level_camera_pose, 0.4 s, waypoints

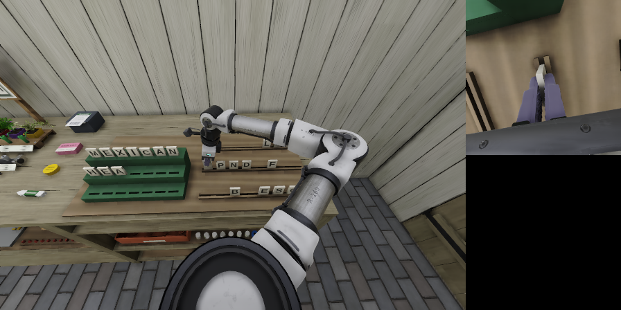R -109 524 437, -20 98 -1, -4 0 100, 6. Base. Camera 596, 0 74 67, 100 0 0
R473631359480598499496500600006 B500500500

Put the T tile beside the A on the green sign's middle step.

R463614352481598499496500600000
